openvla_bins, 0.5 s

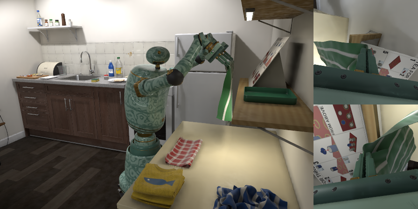R 403 -232 1303, 72 68 -9, -59 68 43, 4. L 513 -312 1568, 73 68 -9, 59 -69 -43, 2. Base. Camera 1392, -2 -96 -27

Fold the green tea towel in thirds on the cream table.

133 130 120 128 128 128 1 135 129 126 128 128 128 0 128 128 128
